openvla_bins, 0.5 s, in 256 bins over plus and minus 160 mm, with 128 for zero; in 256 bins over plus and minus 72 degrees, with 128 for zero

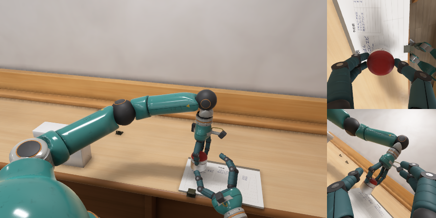R 151 184 805, -31 -73 61, 78 -56 -27, 84, tips 0 -51 146, 12 50 146, -12 50 146. L 139 181 960, -3 90 43, -45 37 -81, 53, tips 0 35 145, 12 -34 146, -12 -37 147. Camera 671, 2 -90 -43

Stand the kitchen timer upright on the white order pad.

128 128 128 128 128 128 171 128 128 128 128 128 128 128 128 128 128 151 138 128 128 128 77 128 128 128 128 128 128 128 128 128
